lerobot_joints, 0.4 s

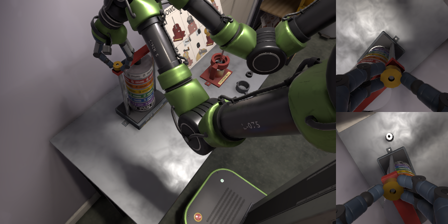R joints -26 25 101 -27 -95 -145, 593 -31 310, -1 0 -100, -94 34 1, 18, tips 0 -19 143, 12 15 145, -12 17 145. L joints -16 22 105 -31 -99 -140, 593 131 310, -1 0 -100, 80 60 -1, 19, tips 0 19 143, 12 -17 146, -12 -16 145. Torso joints 800. Base. Camera 170 432 785, 34 -45 -82, -78 -62 2
{"right_j1.pos": -25.7, "right_j2.pos": 24.8, "right_j3.pos": 100.9, "right_j4.pos": -27.0, "right_j5.pos": -94.8, "right_j6.pos": -144.5, "right_grip.pos": 14, "right_thumb_x.pos": 0.0, "right_thumb_y.pos": -18.9, "right_thumb_z.pos": 143.3, "right_index_x.pos": 11.5, "right_index_y.pos": 15.2, "right_index_z.pos": 144.8, "right_middle_x.pos": -11.5, "right_middle_y.pos": 17.2, "right_middle_z.pos": 145.2, "left_j1.pos": -16.1, "left_j2.pos": 22.1, "left_j3.pos": 105.2, "left_j4.pos": -31.1, "left_j5.pos": -99.2, "left_j6.pos": -139.8, "left_grip.pos": 15, "left_thumb_x.pos": 0.0, "left_thumb_y.pos": 19.3, "left_thumb_z.pos": 143.3, "left_index_x.pos": 11.5, "left_index_y.pos": -17.4, "left_index_z.pos": 145.6, "left_middle_x.pos": -11.5, "left_middle_y.pos": -16.1, "left_middle_z.pos": 144.7, "t1.pos": 799.9, "forward.pos": 0.0, "left.pos": 0.0, "turn_left.pos": 0.0}

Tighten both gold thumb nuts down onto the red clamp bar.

{"right_j1.pos": -27.4, "right_j2.pos": 27.5, "right_j3.pos": 96.4, "right_j4.pos": -37.3, "right_j5.pos": -102.6, "right_j6.pos": -128.8, "right_grip.pos": 4, "right_thumb_x.pos": 0.0, "right_thumb_y.pos": -20.0, "right_thumb_z.pos": 143.4, "right_index_x.pos": 11.5, "right_index_y.pos": 16.3, "right_index_z.pos": 144.9, "right_middle_x.pos": -11.5, "right_middle_y.pos": 18.4, "right_middle_z.pos": 145.3, "left_j1.pos": -14.0, "left_j2.pos": 19.7, "left_j3.pos": 108.9, "left_j4.pos": -19.6, "left_j5.pos": -92.4, "left_j6.pos": -156.0, "left_grip.pos": 5, "left_thumb_x.pos": 0.0, "left_thumb_y.pos": 20.3, "left_thumb_z.pos": 143.3, "left_index_x.pos": 11.5, "left_index_y.pos": -18.2, "left_index_z.pos": 145.6, "left_middle_x.pos": -11.5, "left_middle_y.pos": -16.9, "left_middle_z.pos": 144.9, "t1.pos": 800.0, "forward.pos": 0.0, "left.pos": -0.1, "turn_left.pos": 0.0}
